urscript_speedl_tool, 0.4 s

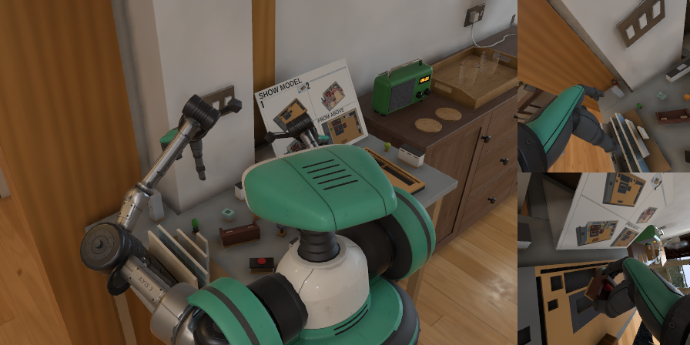R 171 969 1341, 30 94 -14, 20 8 98, 37, tips 15 20 124, 23 72 125, 6 72 125, -10 43 56, -22 42 51. L -180 746 1045, 0 100 0, 63 0 -77, 96, tips 15 12 123, 24 -105 124, 6 -106 125, -10 -40 66, -21 -39 60. Base. Camera 1070, -1 59 80, 100 1 0

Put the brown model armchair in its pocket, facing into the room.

speedl(in_tool([-0.117, 0.081, 0.070, 0.40, 0.06, 1.06]), a=5) # right
rq_move(196) # right
set_thumb([0.000, 0.000, 0.000]) # right
set_index([0.000, 0.000, 0.000]) # right
set_middle([0.000, 0.000, 0.000]) # right
set_ring([0.000, 0.000, 0.000]) # right
set_little([0.000, 0.000, 0.000]) # right
speedl(in_tool([0.000, 0.000, 0.000, 0.00, 0.00, 0.00]), a=5) # left
rq_move(0) # left
set_thumb([0.000, 0.000, 0.000]) # left
set_index([0.000, 0.000, 0.000]) # left
set_middle([0.000, 0.000, 0.000]) # left
set_ring([0.000, 0.000, 0.000]) # left
set_little([0.000, 0.000, 0.000]) # left
set_base([0.000, 0.000, 0.000])
